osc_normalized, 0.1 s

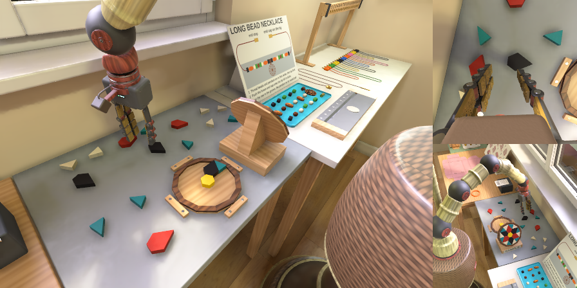R 523 510 822, 16 -5 -99, -68 -73 -7, 48. Camera 7 527 1202, 69 -33 -64, -39 -92 5

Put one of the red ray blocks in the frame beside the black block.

[0.071, 0.069, -0.003, -0.006, -0.022, 0.053, 0.27]
